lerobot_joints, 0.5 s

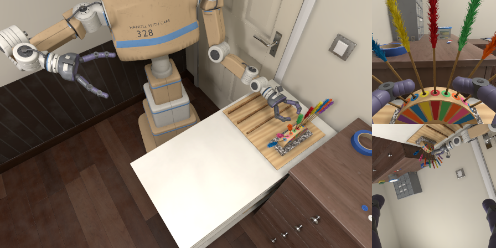R joints 74 67 -29 103 -73 39 6, 404 -251 491, 28 88 -38, -85 41 33, 126, tips 0 -74 146, 0 74 147. L joints 22 -1 35 67 -18 0 77, 619 458 160, 97 24 -2, 24 -97 2, 44, tips 0 30 131, 0 -31 130. Torso joints 586. Base. Camera 1042 -173 1062, -52 15 -84, 33 94 -4
{"right_j1.pos": 74.0, "right_j2.pos": 66.7, "right_j3.pos": -28.5, "right_j4.pos": 102.9, "right_j5.pos": -72.7, "right_j6.pos": 38.7, "right_j7.pos": 5.8, "right_grip.pos": 100, "right_thumb_x.pos": 0.0, "right_thumb_y.pos": -74.4, "right_thumb_z.pos": 146.1, "right_index_x.pos": 0.0, "right_index_y.pos": 73.7, "right_index_z.pos": 146.7, "left_j1.pos": 21.9, "left_j2.pos": -1.4, "left_j3.pos": 35.0, "left_j4.pos": 66.9, "left_j5.pos": -18.0, "left_j6.pos": 0.2, "left_j7.pos": 76.8, "left_grip.pos": 35, "left_thumb_x.pos": 0.0, "left_thumb_y.pos": 30.3, "left_thumb_z.pos": 131.1, "left_index_x.pos": 0.0, "left_index_y.pos": -30.5, "left_index_z.pos": 130.5, "t1.pos": 585.5, "forward.pos": 0.0, "left.pos": 0.0, "turn_left.pos": 0.0}

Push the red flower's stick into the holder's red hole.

{"right_j1.pos": 74.1, "right_j2.pos": 66.5, "right_j3.pos": -28.7, "right_j4.pos": 102.6, "right_j5.pos": -72.8, "right_j6.pos": 38.6, "right_j7.pos": 5.6, "right_grip.pos": 100, "right_thumb_x.pos": 0.0, "right_thumb_y.pos": -74.4, "right_thumb_z.pos": 146.1, "right_index_x.pos": 0.0, "right_index_y.pos": 73.6, "right_index_z.pos": 146.8, "left_j1.pos": 7.6, "left_j2.pos": -11.2, "left_j3.pos": 35.1, "left_j4.pos": 110.2, "left_j5.pos": -19.8, "left_j6.pos": -38.4, "left_j7.pos": 83.9, "left_grip.pos": 36, "left_thumb_x.pos": 0.0, "left_thumb_y.pos": 31.4, "left_thumb_z.pos": 129.9, "left_index_x.pos": 0.0, "left_index_y.pos": -31.2, "left_index_z.pos": 130.8, "t1.pos": 585.6, "forward.pos": -0.1, "left.pos": 0.0, "turn_left.pos": 0.0}
